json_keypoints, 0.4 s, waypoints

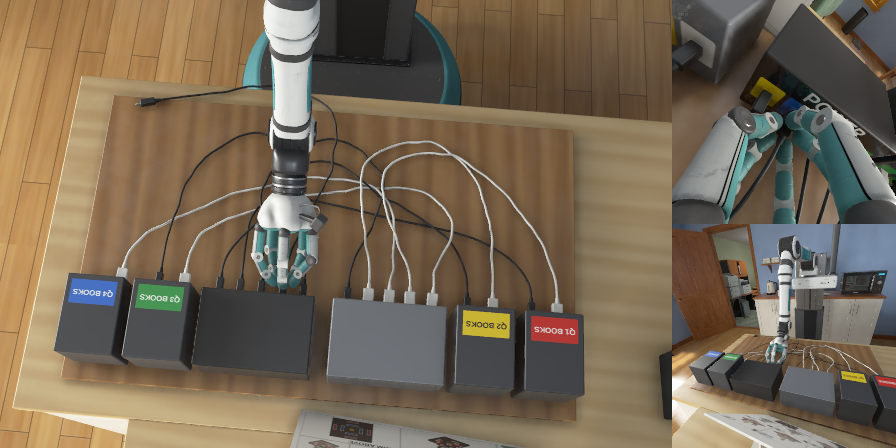R 731 -81 57, 87 0 -50, -15 -95 -26, 18, tips 0 -16 147, 16 -5 147, 10 14 147, -10 14 147, -16 -5 147. Base. Camera 1075 31 1412, -31 -2 -95, -7 100 0
{"arm": {"points": [627.2, -80.6, 116.5, 734.3, -62.9, 61.9, 728.5, -98.8, 51.9], "thumb": [0.0, -16.1, 146.9], "index": [15.8, -5.1, 147.2], "middle": [10.1, 13.8, 146.8], "ring": [-10.0, 14.2, 146.9], "little": [-16.4, -5.0, 147.2]}, "base": [0.0, 0.0, 0.000]}

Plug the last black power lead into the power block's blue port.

{"arm": {"points": [627.4, -80.6, 116.5, 733.1, -71.4, 59.6, 730.0, -90.4, 54.3], "thumb": [0.0, -6.6, 144.3], "index": [4.4, -1.3, 142.8], "middle": [3.0, 4.4, 143.0], "ring": [-3.8, 5.3, 142.6], "little": [-5.0, -1.6, 142.8]}, "base": [-0.1, 0.0, 0.000]}
